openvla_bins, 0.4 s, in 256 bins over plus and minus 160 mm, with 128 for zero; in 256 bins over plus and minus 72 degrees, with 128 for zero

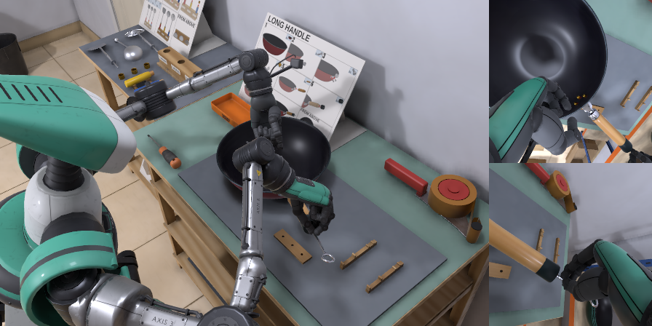R 145 135 979, 15 91 40, 97 -21 11, 0, tips 15 42 123, 23 51 125, 6 51 125, -10 43 56, -22 41 51. L 87 -40 1158, 19 89 -42, -13 -41 -91, 5, tips 18 -32 107, 18 -62 108, 6 -44 74, -10 -41 66, -21 -39 60. Base. Camera 952, -8 -73 -68

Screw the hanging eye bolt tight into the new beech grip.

128 128 129 128 128 128 0 127 127 129 128 128 128 128 127 128 128 128 128 128 128 128 128 128 128 128 128 128 13 128 128 128 128 128 128 128 128 128 128 128 128 128 128 128 128 128 128
